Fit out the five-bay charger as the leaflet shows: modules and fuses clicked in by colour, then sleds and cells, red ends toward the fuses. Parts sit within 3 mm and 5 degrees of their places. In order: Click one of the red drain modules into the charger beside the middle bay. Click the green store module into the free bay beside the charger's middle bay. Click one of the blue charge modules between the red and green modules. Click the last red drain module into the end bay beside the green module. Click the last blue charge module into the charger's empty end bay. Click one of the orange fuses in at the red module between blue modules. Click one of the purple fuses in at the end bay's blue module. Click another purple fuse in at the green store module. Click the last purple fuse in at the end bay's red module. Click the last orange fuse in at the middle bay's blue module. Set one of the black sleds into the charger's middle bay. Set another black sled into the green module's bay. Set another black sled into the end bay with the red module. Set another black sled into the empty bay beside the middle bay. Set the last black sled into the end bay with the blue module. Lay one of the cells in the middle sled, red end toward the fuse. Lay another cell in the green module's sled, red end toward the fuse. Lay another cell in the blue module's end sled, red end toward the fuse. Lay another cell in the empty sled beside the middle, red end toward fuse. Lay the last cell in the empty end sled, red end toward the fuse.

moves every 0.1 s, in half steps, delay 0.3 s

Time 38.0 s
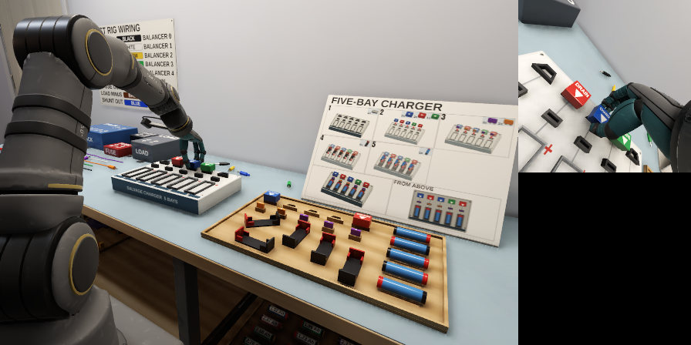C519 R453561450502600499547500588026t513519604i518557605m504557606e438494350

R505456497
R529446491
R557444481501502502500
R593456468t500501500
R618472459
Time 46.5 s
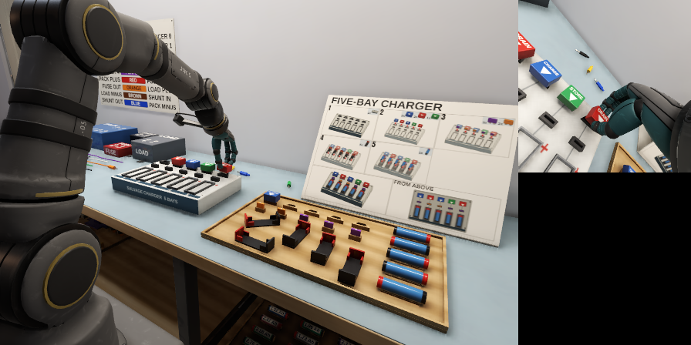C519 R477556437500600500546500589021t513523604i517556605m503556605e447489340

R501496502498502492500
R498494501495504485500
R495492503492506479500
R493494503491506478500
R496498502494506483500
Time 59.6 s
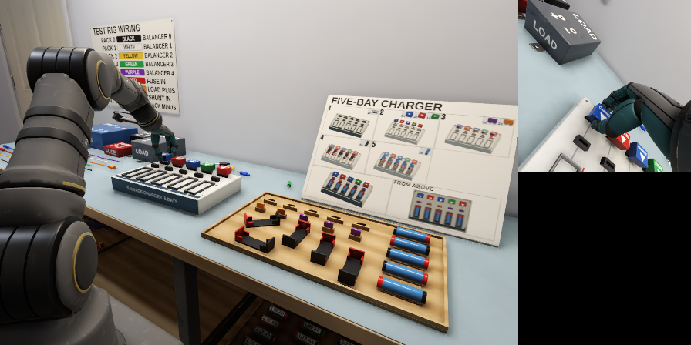C519 R428560463499600503546498589019t513524604i518556605m504556605e432502360

R503518501
R503506501
R503504501
R502504499
Rt506541476i498472487
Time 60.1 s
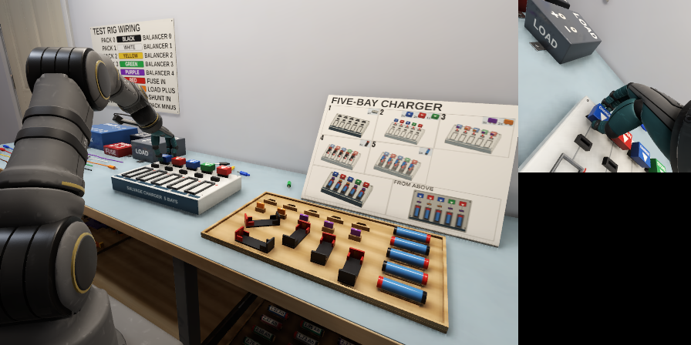C519 R429560463499600503546498589019t513524604i518555605m504556605e432502360

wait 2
R502504499t502523491i499485495m500492497
Rt500499500i499500500m500499500
Ri500501500m500501500
R502502499t500499500i500501500m500501500
R501502497t500499500i500502500m500502500
R501500497t500498500i500502500m500503500
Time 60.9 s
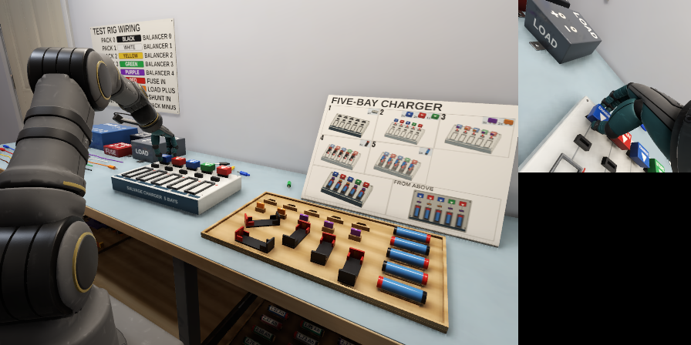C519 R429560463499600502546499589023t513522604i518557605m504557605e432502360

R501494497t500493500i500506500m500506500
R502484499t500494500i500506500m499505500
R502470499t500497500i499504500m499502500
R502458499i499500500m499499500
R502454499
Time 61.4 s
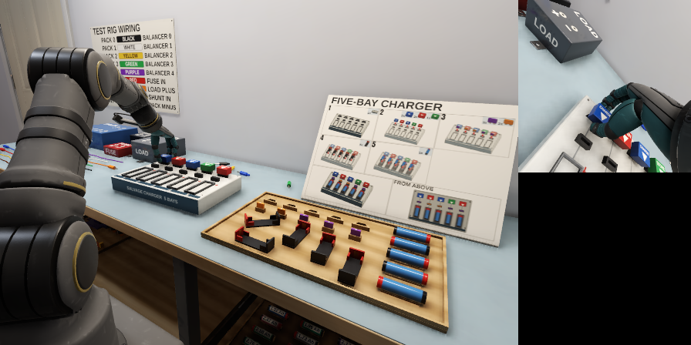C519 R428560462499600502546499589033t512517604i518563605m504563605e432502360

R502458499i500498500
R502470499
hold
hold
R502498499
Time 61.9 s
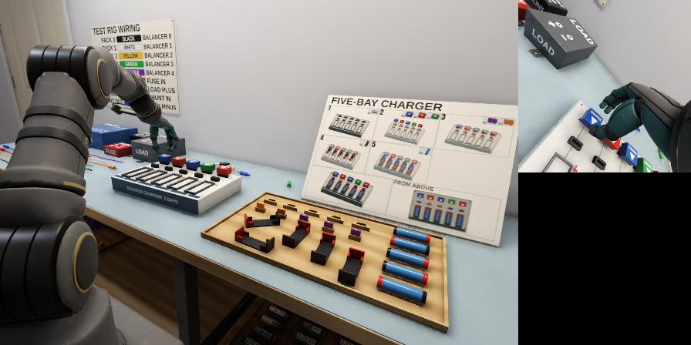C519 R428553462499600502546499589033t512516604i518562605m503562605e432502360

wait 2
R522492496t500505500i500495500m500495500
R548486493502500499500t500510500
R586482485504502498500i500495500m500495500
R617486476t500503500i500495500m500495500
R636492465504502498500t500502500i500495500m500495500
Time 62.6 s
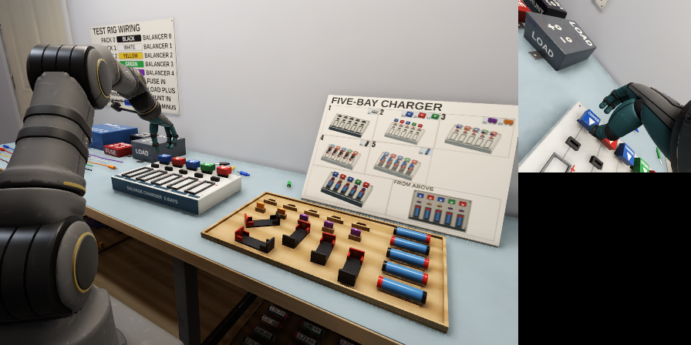C519 R429552462499600502546499589029t512518604i518560605m503560605e433501359

R645496456504502498500t501503499i500497499m500498499
R645498446505504496500t502518494i499489496m500494497
R642498436505504496500t500501500i500499500m500499500
R637498425505504496500t501511496i500492498m500495499
R632498414t499492503i501505502m500502502
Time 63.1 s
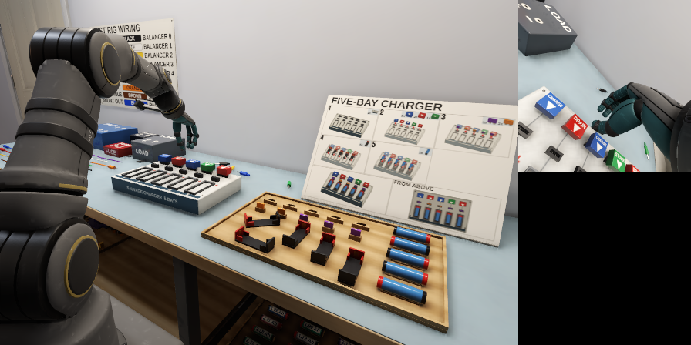C519 R452550457500600504547496588014t513526604i518553605m503554605e441495351

R625500404504502498500
R617500397503502496500i500505502
R608504388505504496500m500501500
R600508381
R590516374505504496500t500499500
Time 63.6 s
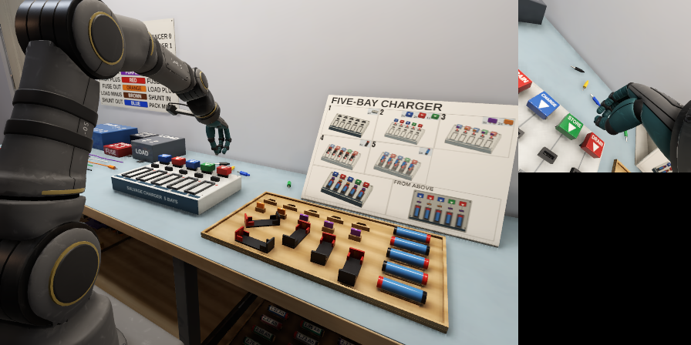C519 R477550442503600507549493587011t513529604i518552605m503552605e446488339

R581526370
R571540370503504496500
R559556378504504498500
R544566403
R530570432503502496500
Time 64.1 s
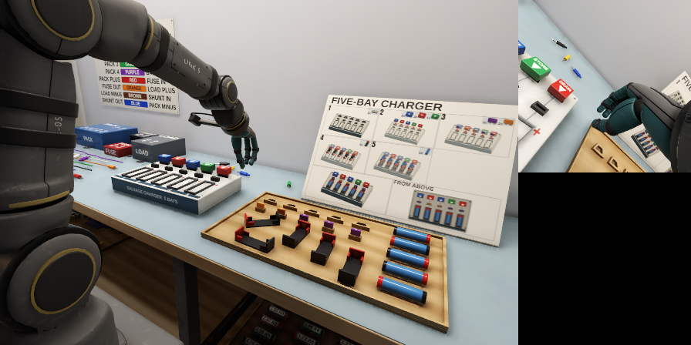C519 R495552419506599510550489586014t513526604i518552605m503553605e445485324

R517554461
hold
hold
hold
hold
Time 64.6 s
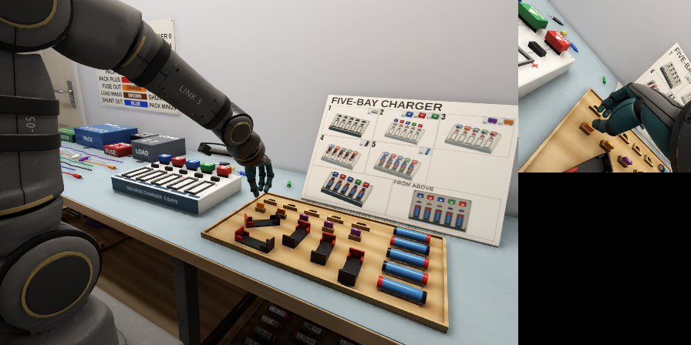C519 R502564403507599512551486585014t513526604i518552605m503553605e444484320

R501500502
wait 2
R501506502
R501512502
R503520501
R502522499
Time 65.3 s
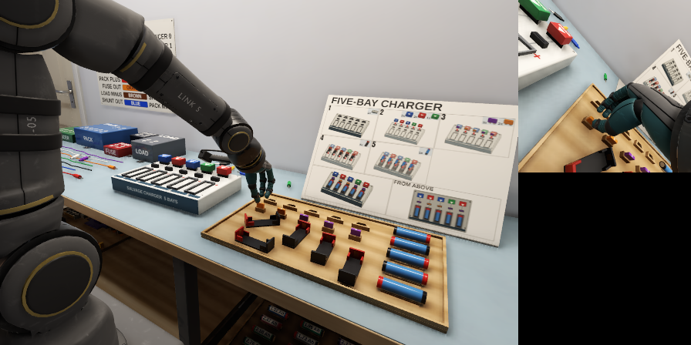C519 R502565403508599512551486585014t513526604i518552605m503553605e445484320

R502520499
R500514500
hold
R500504500
hold
